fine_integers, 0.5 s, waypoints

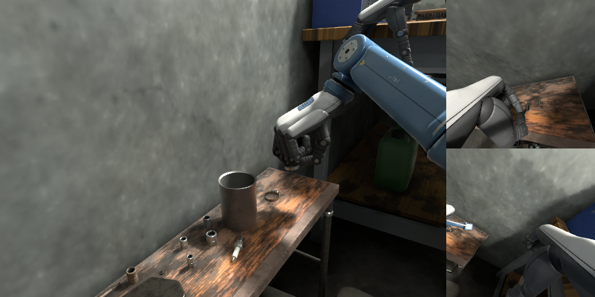R 694 -214 807, 0 0 -100, 100 0 0, 136, tips 21 -15 175, 30 148 177, 6 149 178, -18 150 173, -40 147 146. L 742 98 586, -3 -3 -100, -81 -59 5, 0, tips 25 -57 154, 27 -74 156, 9 -64 89, -14 -60 80, -31 -59 72. Camera 419 692 909, 65 -66 -37, -73 -68 -7
69350,-21437,80702,-22206,-22192,23,13630,2120,-1549,17527,2995,14843,17699,561,14914,17795,-1781,14968,17270,-3990,14700,14588,74172,9833,58593,27576,-14066,-224,0,2457,-5721,15387,2742,-7426,15622,932,-6420,8890,-1398,-6016,7994,-3100,-5923,7241

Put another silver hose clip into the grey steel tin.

69341,-21463,80705,-22220,-22205,25,13630,2119,-1548,17527,2995,14843,17699,560,14914,17796,-1782,14967,17270,-3990,14700,14588,78187,19660,64561,25979,-13241,-1705,0,2624,-6543,14926,2860,-6583,15198,935,-6436,8859,-1417,-5988,8013,-3032,-5886,7231
